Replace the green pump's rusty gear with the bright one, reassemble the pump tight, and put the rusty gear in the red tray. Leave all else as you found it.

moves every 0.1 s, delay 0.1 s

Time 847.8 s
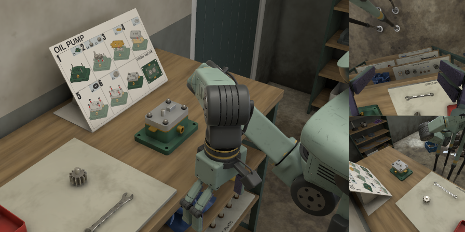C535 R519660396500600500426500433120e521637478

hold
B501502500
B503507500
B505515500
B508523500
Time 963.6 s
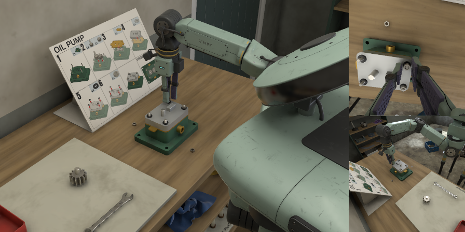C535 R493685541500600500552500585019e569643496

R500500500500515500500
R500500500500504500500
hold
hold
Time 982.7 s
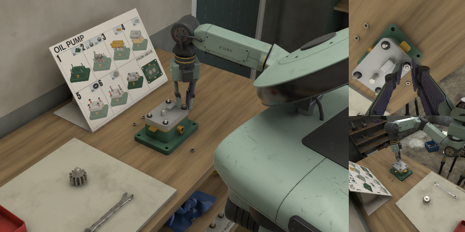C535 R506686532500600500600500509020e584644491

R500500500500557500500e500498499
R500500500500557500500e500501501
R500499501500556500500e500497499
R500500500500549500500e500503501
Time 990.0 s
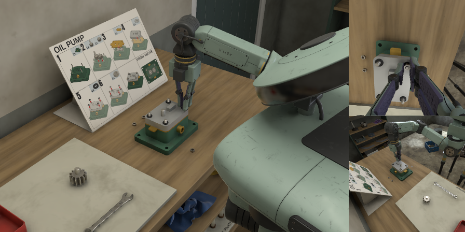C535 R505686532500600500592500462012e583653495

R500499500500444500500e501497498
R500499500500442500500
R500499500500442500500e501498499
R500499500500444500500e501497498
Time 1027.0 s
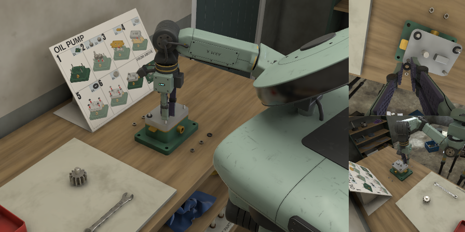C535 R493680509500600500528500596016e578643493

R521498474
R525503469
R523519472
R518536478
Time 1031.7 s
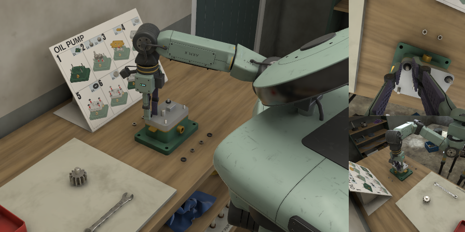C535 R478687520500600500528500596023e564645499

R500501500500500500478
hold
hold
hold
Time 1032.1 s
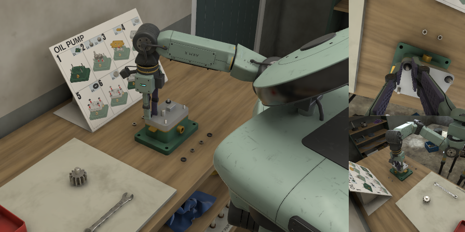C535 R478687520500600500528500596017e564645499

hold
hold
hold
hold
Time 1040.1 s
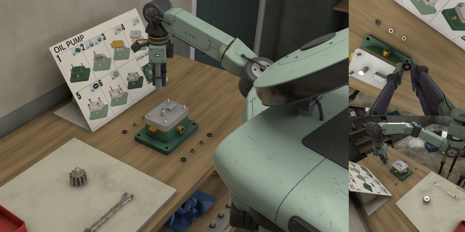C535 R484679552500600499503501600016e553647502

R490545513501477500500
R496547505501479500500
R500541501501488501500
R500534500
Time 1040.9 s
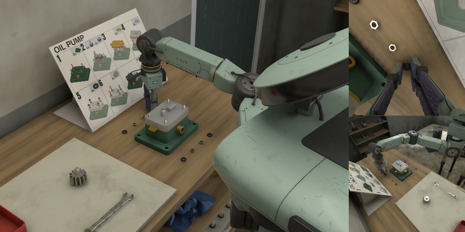C535 R479708558500600500467500594016e552662507

R500500500
hold
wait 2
R500500500500500500510
R500500500500500500509
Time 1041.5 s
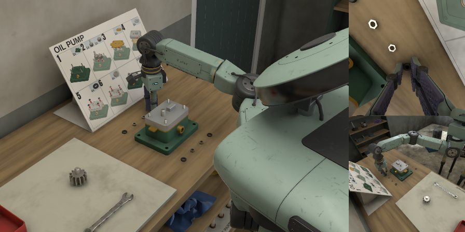C535 R479709558500600500467500594016e552662507

hold
hold
hold
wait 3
R500493500
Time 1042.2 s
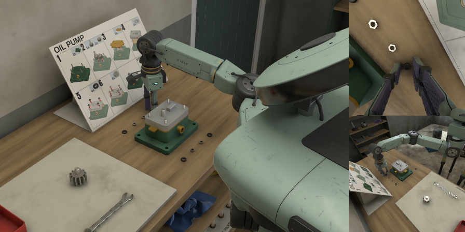C535 R479709558500600500467500594025e552662507

R500484500500499500540
R500474500500496501540
R500467500500491500540
R500458499500487500540
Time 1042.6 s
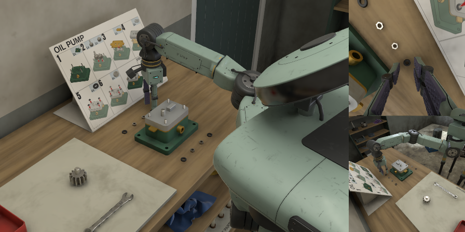C535 R479701558500600500463500593034e551660506

R501453495500485500540
R507457483500483500540
R513467469500483500540
R518482458500483500540
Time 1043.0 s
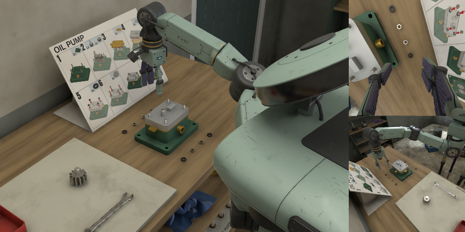C535 R481683553500600500443500582068e549651504

R520494453500483499500
R520501453499484499500
R517503459498486500500
R514507468498489500500
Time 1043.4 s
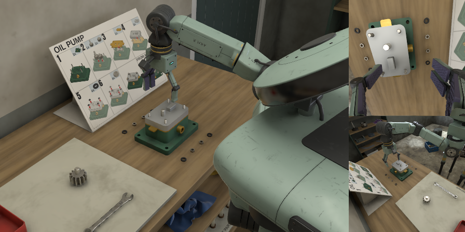C535 R489679534500600501425499566103e565649500

R510510478499492500500
R505509488
hold
R500501499499500499500
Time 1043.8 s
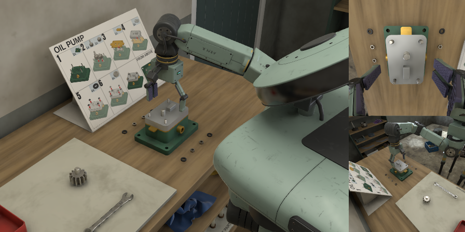C535 R492682526499600501418499558104e573651499

hold
R500501500
R500507500
R499515500
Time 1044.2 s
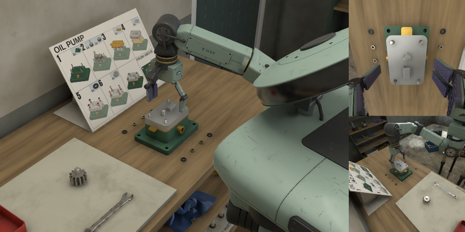C535 R492683526500600500418500558104e573651499

R500520500
R500520500
R501517500
R500513500
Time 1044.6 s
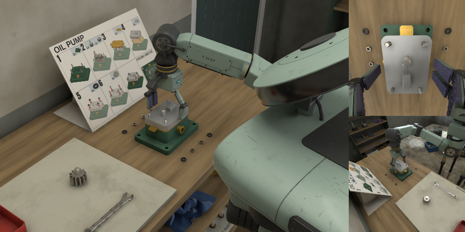C535 R492691526500600500418500558104e574655500

hold
R500502500
hold
R500500500500499500460
R500500500500499500460
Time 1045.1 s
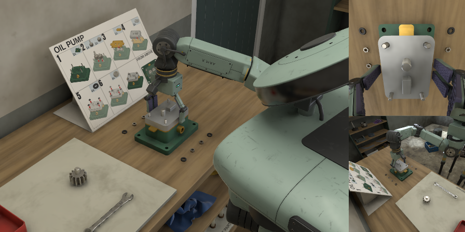C535 R492693526500600500418500558104e575656500

R500500500500500500460
R500500500500500500460
R500500500500500500460
R500500500500500500490
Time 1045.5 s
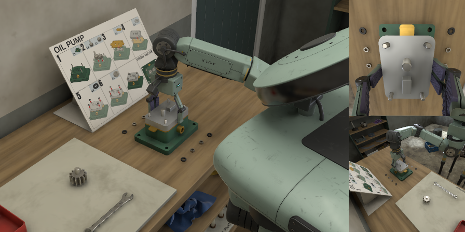C535 R492693526500600500418500557090e575656500

R500500500500500500490
R500500500500500500490
hold
hold
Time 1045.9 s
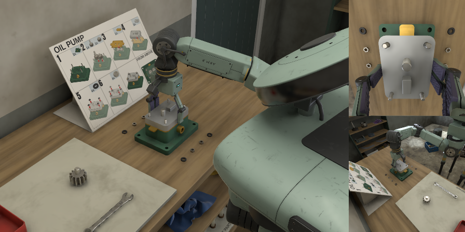C535 R492693526500600500418500557090e575656500

hold
hold
R500496500
R500490500
R500484500
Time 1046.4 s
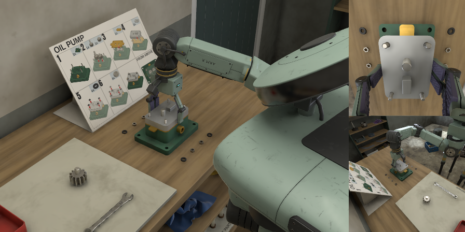C535 R492693526500600500418500557090e575656500

R500480500
R500476500
R500474500
R500478500
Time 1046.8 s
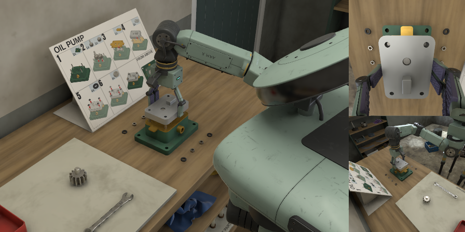C535 R492686526500600500418500557090e574653499

R500482500
R502485505
R505488511
R509492520
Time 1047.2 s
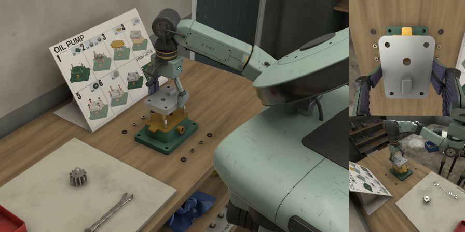C535 R492678527500600500418500557090e572649499

R512495528
R516496538
R519497545
R522498549
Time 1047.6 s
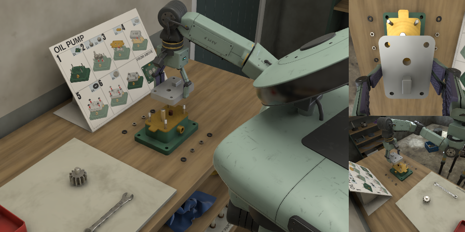C535 R497676538500600500418500557090e571649499

R523499552
R522501551
R520506548
R516522539
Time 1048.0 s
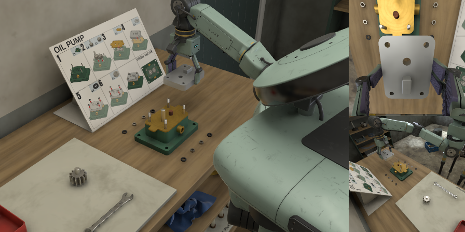C535 R507677560500600499418501557090e565651501

R511539526
R505549512
R502550503
R500544499
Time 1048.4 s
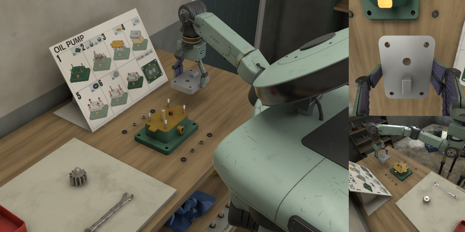C535 R512691572500600500418501557090e564658504

R499535499
R500523499
R500514499
R500507500
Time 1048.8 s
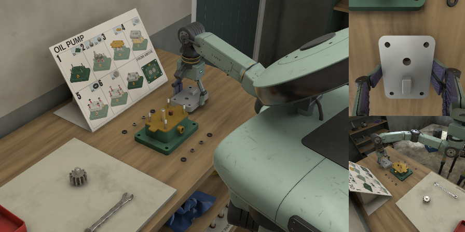C535 R512708572500600500418500557090e569666505

R500501500
hold
hold
R500500500500500500514
hold
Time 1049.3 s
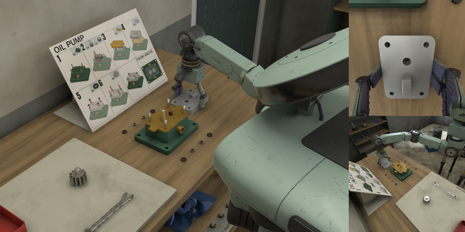C535 R512710572500600500418500557090e570667505

hold
hold
hold
hold
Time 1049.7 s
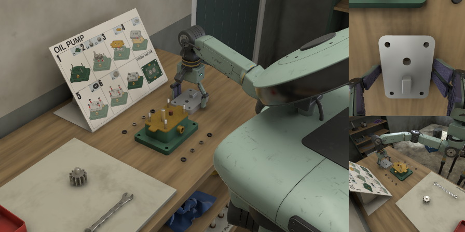C535 R512710572500600500418500557104e570667505

hold
hold
R500491499
R500481499
R500473500
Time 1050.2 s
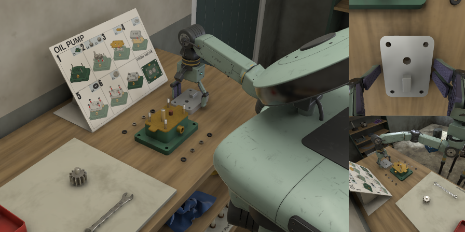C535 R512707571500600500418500557104e569667505

R500471500
R499468500
R499466499
R498460494
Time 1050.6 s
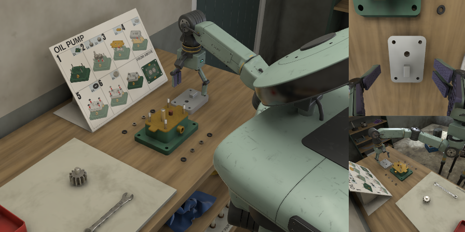C535 R512695571500600500418500557104e566660504

R494459487
R488470472
R483485460
R480495452
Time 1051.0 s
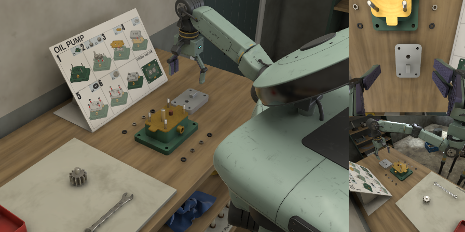C535 R508680563500600500418500557104e564652502

R479499451
R478500449
R479500451
R482501456
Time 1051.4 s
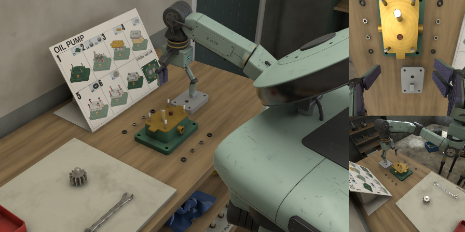C535 R499679542501600501418500557104e571651500

R484503460
R487507470
R491509480
R495507490
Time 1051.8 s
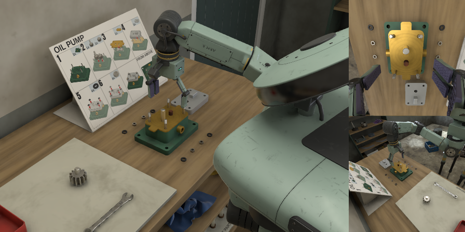C535 R493681527501600501418500557104e573650499

R498503497499500501500
hold
hold
R500509500
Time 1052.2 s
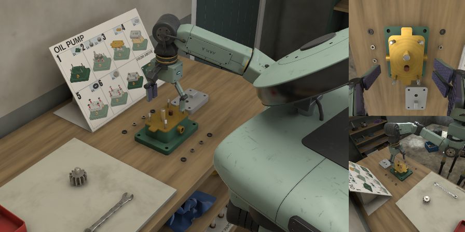C535 R492683526500600500418500557104e573651499

R500518500
R500523500
R501523500
R501520500e506506500
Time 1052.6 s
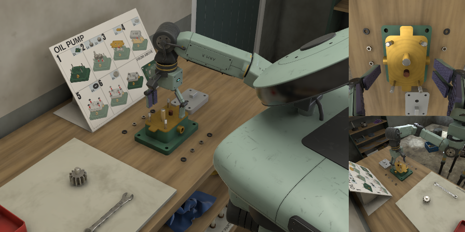C535 R492690526500600500418500557104e574654500

R500515500e504500499
R500508500e502498499
hold
hold
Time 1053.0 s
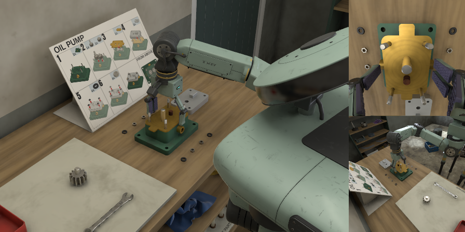C535 R492695526500600500418500557104e576656500

R500500500500500500460
R500500500500500500460
R500500500500500500460
R500500500500500500460
R500500500500500500460
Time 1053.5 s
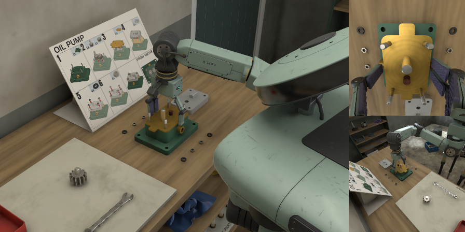C535 R492695526500600500418500557093e576656500

R500500500500500500490
R500500500500500500490
R500500500500500500490
hold
